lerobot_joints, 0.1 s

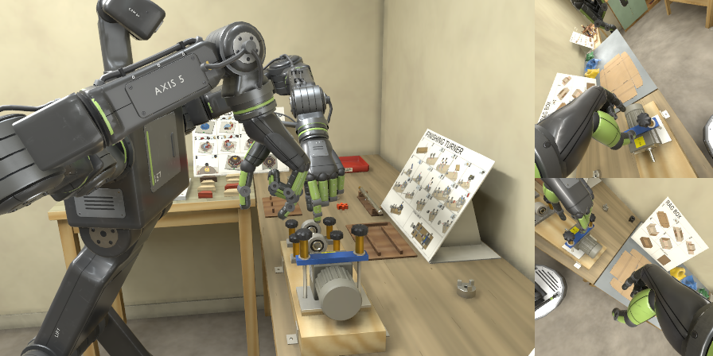R joints 127 68 -99 111 104 -94 27, 386 -302 1169, -33 -10 -94, 90 27 -34, 26, tips 15 18 124, 15 75 126, 7 44 74, -10 40 66, -22 39 60. L joints 108 20 -101 101 101 -46 9, 433 -75 1074, 0 0 -100, -32 95 0, 26, tips 15 -18 124, 15 -75 125, 6 -44 74, -10 -40 66, -22 -39 59. Torso joints 452. Base. Camera 520 -924 1407, -20 94 -29, 98 19 -5
{"right_j1.pos": 126.8, "right_j2.pos": 68.3, "right_j3.pos": -98.8, "right_j4.pos": 111.2, "right_j5.pos": 104.0, "right_j6.pos": -93.5, "right_j7.pos": 27.1, "right_grip.pos": 27, "right_thumb_x.pos": 15.0, "right_thumb_y.pos": 18.4, "right_thumb_z.pos": 124.2, "right_index_x.pos": 14.8, "right_index_y.pos": 75.4, "right_index_z.pos": 125.8, "right_middle_x.pos": 6.6, "right_middle_y.pos": 43.9, "right_middle_z.pos": 73.9, "right_ring_x.pos": -9.8, "right_ring_y.pos": 40.0, "right_ring_z.pos": 65.8, "right_little_x.pos": -21.5, "right_little_y.pos": 38.8, "right_little_z.pos": 59.6, "left_j1.pos": 108.3, "left_j2.pos": 20.2, "left_j3.pos": -100.9, "left_j4.pos": 100.7, "left_j5.pos": 100.5, "left_j6.pos": -46.0, "left_j7.pos": 8.8, "left_grip.pos": 27, "left_thumb_x.pos": 15.1, "left_thumb_y.pos": -17.9, "left_thumb_z.pos": 123.9, "left_index_x.pos": 15.2, "left_index_y.pos": -74.9, "left_index_z.pos": 125.3, "left_middle_x.pos": 6.3, "left_middle_y.pos": -43.5, "left_middle_z.pos": 74.1, "left_ring_x.pos": -10.1, "left_ring_y.pos": -40.1, "left_ring_z.pos": 65.8, "left_little_x.pos": -21.8, "left_little_y.pos": -39.3, "left_little_z.pos": 59.4, "t1.pos": 451.7, "forward.pos": 0.0, "left.pos": 0.0, "turn_left.pos": 0.0}

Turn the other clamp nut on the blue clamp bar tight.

{"right_j1.pos": 126.8, "right_j2.pos": 68.3, "right_j3.pos": -98.8, "right_j4.pos": 111.2, "right_j5.pos": 104.0, "right_j6.pos": -93.5, "right_j7.pos": 27.1, "right_grip.pos": 27, "right_thumb_x.pos": 15.2, "right_thumb_y.pos": 18.5, "right_thumb_z.pos": 124.2, "right_index_x.pos": 14.8, "right_index_y.pos": 75.2, "right_index_z.pos": 125.8, "right_middle_x.pos": 6.6, "right_middle_y.pos": 43.8, "right_middle_z.pos": 73.5, "right_ring_x.pos": -9.8, "right_ring_y.pos": 40.0, "right_ring_z.pos": 65.5, "right_little_x.pos": -21.4, "right_little_y.pos": 38.8, "right_little_z.pos": 59.6, "left_j1.pos": 110.8, "left_j2.pos": 19.5, "left_j3.pos": -103.6, "left_j4.pos": 101.1, "left_j5.pos": 95.2, "left_j6.pos": -45.2, "left_j7.pos": 21.4, "left_grip.pos": 27, "left_thumb_x.pos": 15.7, "left_thumb_y.pos": -18.2, "left_thumb_z.pos": 123.9, "left_index_x.pos": 15.1, "left_index_y.pos": -75.0, "left_index_z.pos": 125.3, "left_middle_x.pos": 6.2, "left_middle_y.pos": -43.6, "left_middle_z.pos": 74.3, "left_ring_x.pos": -10.3, "left_ring_y.pos": -40.7, "left_ring_z.pos": 65.8, "left_little_x.pos": -21.5, "left_little_y.pos": -39.3, "left_little_z.pos": 59.5, "t1.pos": 451.6, "forward.pos": 0.0, "left.pos": 0.0, "turn_left.pos": 0.0}
